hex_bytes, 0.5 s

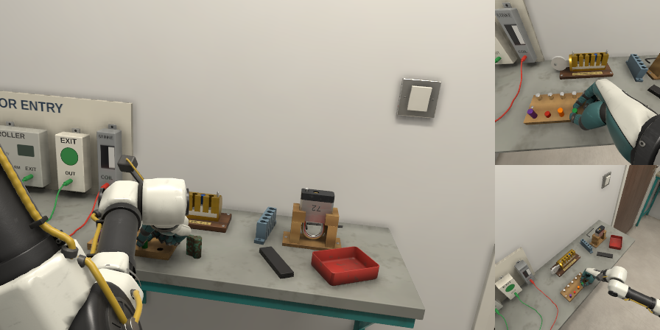R -177 405 762, -53 80 28, 47 0 88, 2, tips 15 34 125, 16 58 126, 6 44 74, -10 40 66, -21 39 59. Base. Camera 441, 2 29 96, 100 -7 0

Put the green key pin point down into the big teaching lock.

90E83A6BC8098027F6FFF8057FE7F38068077F48017F67C28008007DE8078027DB800800800
